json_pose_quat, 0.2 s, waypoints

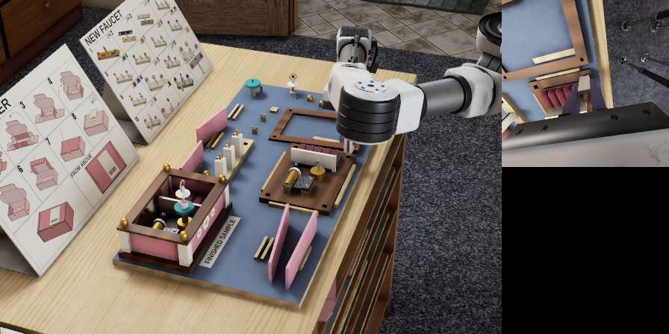R 546 14 80, 0 0 -100, -98 -19 0, 18. Base. Camera -72 1401 1060, 44 -69 -57, -86 -52 -2
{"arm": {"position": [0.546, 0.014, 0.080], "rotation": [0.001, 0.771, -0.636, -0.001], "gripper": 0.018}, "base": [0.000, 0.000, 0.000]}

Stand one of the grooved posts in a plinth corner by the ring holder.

{"arm": {"position": [0.546, 0.014, 0.074], "rotation": [0.001, 0.769, -0.640, -0.001], "gripper": 0.010}}
